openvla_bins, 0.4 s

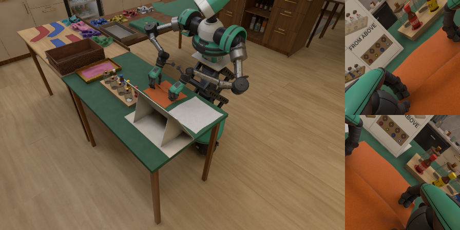R -118 -216 1609, -1 72 69, -63 53 -56, 49, tips 14 13 125, 24 76 125, 6 77 125, -10 41 66, -22 39 60. L 9 -112 1505, -3 73 69, 84 -36 41, 3, tips 16 -38 123, 23 -55 124, 7 -58 124, -9 -41 58, -21 -41 52. Base. Camera 1792, 2 -72 -69

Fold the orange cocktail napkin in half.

127 128 127 128 128 128 104 128 130 128 128 128 128 128 128 129 128 128 128 128 128 128 128 128 128 128 128 128 21 128 129 129 128 128 128 128 128 128 128 128 132 128 129 131 128 128 128
